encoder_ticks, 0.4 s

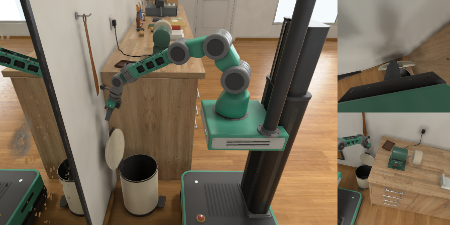R joints 20 36 57 32 -6 33 -9, 693 -201 696, 37 -5 -93, -12 -99 0, 0. Torso joints 455. Camera 343 914 1432, 0 -85 -53, -100 0 1
2278,2460,2697,2417,1982,2421,1944,0,455

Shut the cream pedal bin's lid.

2274,2485,2685,2406,1987,2419,1952,0,455
